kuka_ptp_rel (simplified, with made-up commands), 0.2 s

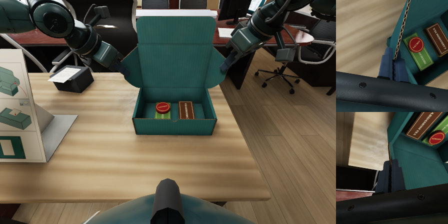R joints 120 49 -104 101 -76 69 13, 521 -174 192, 37 27 -89, -62 78 -2, 2. L joints 129 46 -121 108 104 -46 16, 524 134 172, 46 -38 -80, -66 -75 -2, 2. Torso joints 263. Base. Head 0 44. Camera 111 0 395, 72 0 -69, 0 -100 0

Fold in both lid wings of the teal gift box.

R: PTP_REL {A1 2.91, A2 -2.00, A3 -2.41, A4 5.76, A5 -7.32, A6 -0.03, A7 21.18}
R: GRIP(0.0)
L: PTP_REL {A1 3.73, A2 -4.27, A3 -2.52, A4 6.62, A5 -14.62, A6 -1.20, A7 29.69}
L: GRIP(0.4)
